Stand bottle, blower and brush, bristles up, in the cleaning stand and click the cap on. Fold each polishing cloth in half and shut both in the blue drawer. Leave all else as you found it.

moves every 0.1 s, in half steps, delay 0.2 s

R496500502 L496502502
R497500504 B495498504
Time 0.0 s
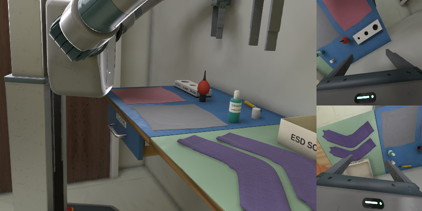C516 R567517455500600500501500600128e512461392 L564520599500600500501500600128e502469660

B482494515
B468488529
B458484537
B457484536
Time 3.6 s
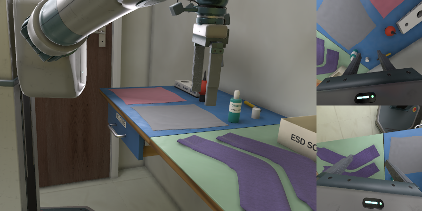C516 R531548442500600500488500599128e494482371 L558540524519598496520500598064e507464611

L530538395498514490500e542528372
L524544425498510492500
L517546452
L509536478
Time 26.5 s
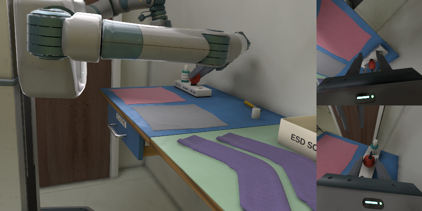C516 R545561596450561562579501561046e538520483 L514548606525597492529500596052e439495677

R588500395495522498500
R588510392496524497500
R588514392496524497500
R590516391495524498500
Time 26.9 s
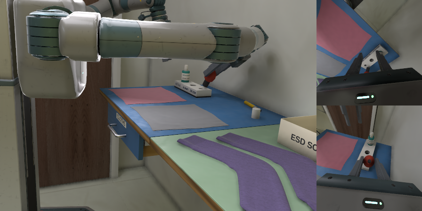C516 R560556578458562566585502553044e541515468 L514548606525597492529500596052e439496677

R590514391495522498500
R590514391495522498500
R588514392496522497500e494500412
R588516392496524497500
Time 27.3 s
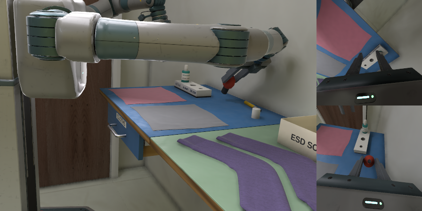C516 R576559560468564570592501540044e542515452 L514548606525597492529500596052e439496677

R587518397495524498500
R580524407495524498500
R561534436496518497500
R537542465
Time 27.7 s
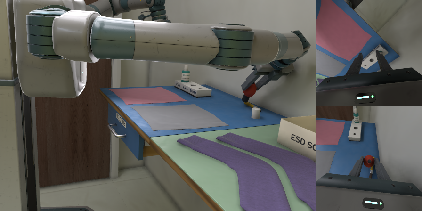C516 R592561541479566572596501527044e541514441 L514548606525597492529500596052e439495677

R515538489497504499497
hold
hold
hold
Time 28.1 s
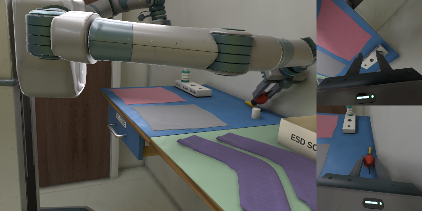C516 R598567534484567572598501521044e541517437 L514548606525597492529500596052e439495677

hold
hold
hold
hold
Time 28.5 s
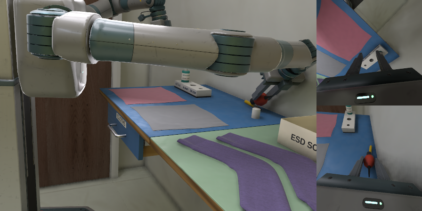C516 R598568535484568572598501521043e541518438 L514548606525597492529500596052e438495677

R496474506
R492446511
R479414525
R467402538500496496500
R457422545498474481500
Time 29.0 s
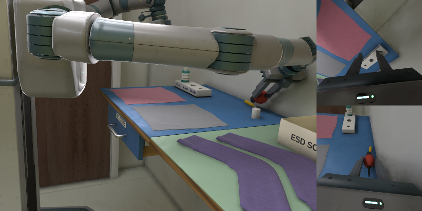C516 R598564535484568572598501521043e541516438 L514548606525597492529500596052e438495677

R453452546497450466500
R442480556494430454500e502476547
R434490566493422448500 L499502503
R426492577492420446500
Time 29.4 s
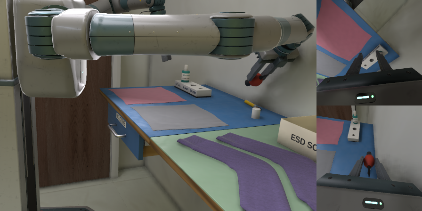C516 R592550541482570569594492533043e541507441 L514548606525597492529500596052e438495677

R422494579491420444500
R423496580492420446500
R426494581494420445500
R426494581494420445500
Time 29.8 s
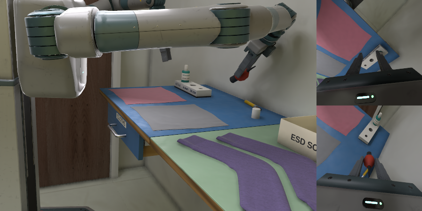C516 R580549553476579556563469571043e541502454 L514548606525597492529500596052e439495677

R426494583494420445500
R428492582493420443500
R428494582491420444500e484460554
R431492583493422443500e483460552
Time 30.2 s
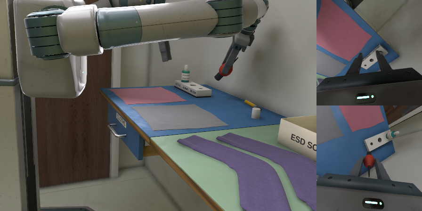C516 R568548567480588542511459591043e540497468 L514548606525597492529500596052e439495677

R431492583492422446500e479462550
R435492583494420445500e478462548
R438492580492422446500
R450494568495428452500
